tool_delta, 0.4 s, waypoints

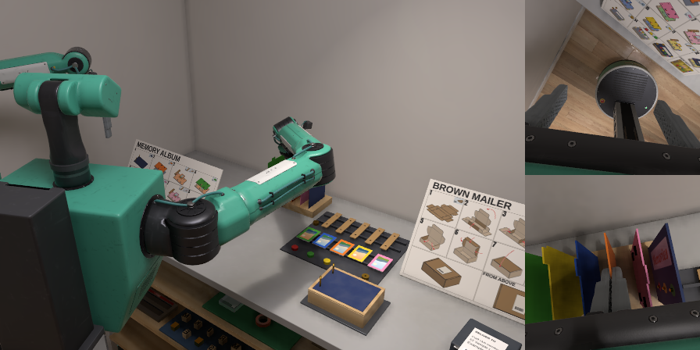R 143 739 1565, 31 85 43, 79 2 -61, 1. L -515 499 1300, 0 100 0, 98 0 -22, 110. Base. Camera 893, 0 44 90, 100 0 0

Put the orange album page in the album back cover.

R580508362504501503499 L500499500 B500500500
